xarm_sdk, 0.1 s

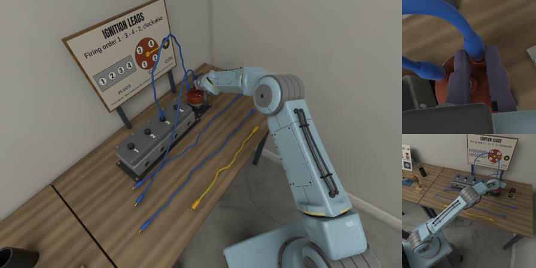R 867 99 147, 82 26 -51, 31 -95 1, 15. Base. Camera 123 258 711, 60 -13 -79, -29 -95 -6
arm.set_servo_cartesian([866.9, 99.5, 147.5, 178.6, -59.2, 19.0])
arm.set_gripper_position(173)
base.move(0.0, 0.0, 0.0)

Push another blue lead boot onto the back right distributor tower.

arm.set_servo_cartesian([867.9, 100.1, 142.8, 179.8, -57.4, 17.8])
arm.set_gripper_position(0)
base.move(0.1, 0.2, 0.0)
